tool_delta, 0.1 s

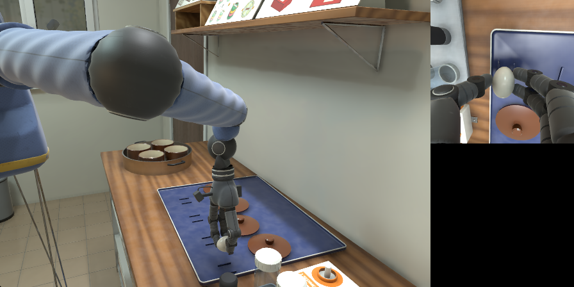R 37 511 753, 6 98 -18, -34 19 92, 31, tips 0 -27 176, 15 26 177, -15 27 178. Base. Camera 599, 0 29 96, 100 -2 0

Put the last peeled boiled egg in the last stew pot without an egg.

R499500495500500500485t500503499i500498499m500496499 B500500500
